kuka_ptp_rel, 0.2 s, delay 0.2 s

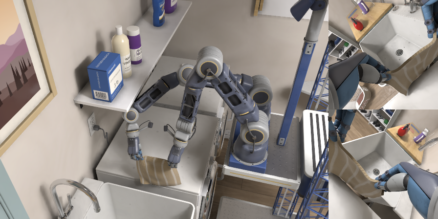R joints -11 72 43 58 -11 56 -59, 689 244 201, -21 -16 -96, -12 98 -14, 0, tips 13 33 106, 20 42 106, 3 39 106, -10 39 102. L joints 5 30 -3 143 75 -24 8, 538 247 208, 18 -18 -97, -4 -98 17, 0, tips 11 -33 105, 16 -42 105, 2 -39 105, -11 -39 102. Torso joints 734. Camera 259 1223 1377, 23 -73 -64, -96 -29 -1

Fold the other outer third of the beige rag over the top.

R: PTP_REL {A1 1.97, A2 2.13, A3 3.52, A4 0.84, A5 1.59, A6 -3.17, A7 -3.86}
L: PTP_REL {A1 -2.13, A2 2.29, A3 -0.95, A4 -0.37, A5 0.72, A6 -5.46, A7 0.65}
